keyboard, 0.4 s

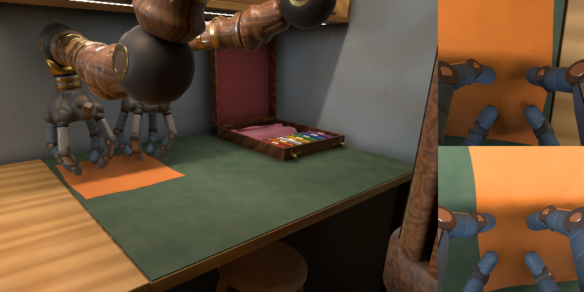R -193 286 907, -4 99 -12, -99 -3 12, 60, tips 0 -39 179, 39 0 179, 0 40 179, -39 0 179. L -316 288 810, 13 99 1, -12 3 -99, 59, tips 0 39 179, 40 0 179, 0 -40 179, -40 0 179. Base. Camera 324, 1 28 96, 100 -3 0

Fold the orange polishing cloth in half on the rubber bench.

R> a2 f10 w1 L> f9
